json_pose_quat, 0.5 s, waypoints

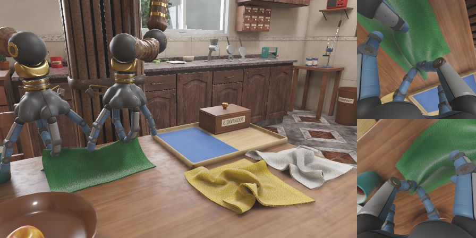R 435 -305 88, -1 6 -100, 97 25 0, 3, tips 0 -13 176, 115 0 177, 0 10 174, -116 0 177. L 436 -94 86, 1 -6 -100, -97 -25 0, 3, tips 0 13 175, 116 0 177, 0 -9 173, -116 0 177. Base. Camera 1167 -307 389, -83 47 -30, 49 87 0
{"right": {"position": [0.435, -0.305, 0.088], "rotation": [0.021, -0.614, -0.789, -0.019], "gripper": 0.003, "thumb": [0.000, -0.013, 0.176], "index": [0.115, 0.000, 0.177], "middle": [0.000, 0.010, 0.174], "ring": [-0.116, 0.000, 0.177]}, "left": {"position": [0.436, -0.094, 0.086], "rotation": [0.020, 0.789, -0.613, 0.023], "gripper": 0.003, "thumb": [0.000, 0.013, 0.175], "index": [0.116, 0.000, 0.177], "middle": [0.000, -0.009, 0.173], "ring": [-0.116, 0.000, 0.177]}, "base": [0.000, 0.000, 0.000]}

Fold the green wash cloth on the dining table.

{"right": {"position": [0.456, -0.304, 0.120], "rotation": [0.022, -0.614, -0.789, -0.018], "gripper": 0.000, "thumb": [0.000, -0.007, 0.172], "index": [0.116, 0.000, 0.177], "middle": [0.000, 0.001, 0.169]}, "left": {"position": [0.457, -0.092, 0.119], "rotation": [0.020, 0.789, -0.613, 0.022], "gripper": 0.000, "thumb": [0.000, 0.009, 0.173], "index": [0.116, 0.000, 0.176], "middle": [0.000, -0.004, 0.170]}}
